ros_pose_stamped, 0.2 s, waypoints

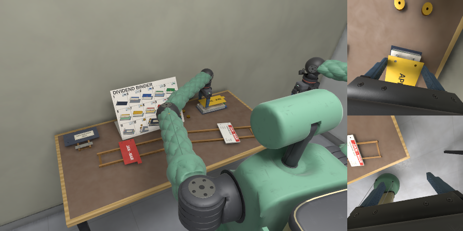R 550 -527 288, 0 0 -100, 0 -100 0, 110. L 971 -159 66, 0 0 -100, 99 13 0, 89. Base. Camera -267 434 996, 75 -23 -61, -28 -96 2
right_pose: {position: {x: 0.5498, y: -0.5266, z: 0.2883}, orientation: {x: -1.000, y: 0.000, z: 0.001, w: 0.001}}
right_gripper: {position: 0.1100}
left_pose: {position: {x: 0.9711, y: -0.1586, z: 0.0664}, orientation: {x: 0.660, y: 0.751, z: -0.001, w: 0.001}}
left_gripper: {position: 0.0894}
base: {forward: 0.0000, left: 0.0000, turn_left: 0.000}

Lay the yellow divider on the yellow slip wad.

right_pose: {position: {x: 0.5497, y: -0.5268, z: 0.2881}, orientation: {x: -1.000, y: 0.000, z: 0.001, w: 0.000}}
left_pose: {position: {x: 0.9708, y: -0.1545, z: 0.0596}, orientation: {x: 0.662, y: 0.749, z: 0.001, w: 0.000}}
left_gripper: {position: 0.0834}
base: {forward: -0.0001, left: 0.0003, turn_left: 0.000}
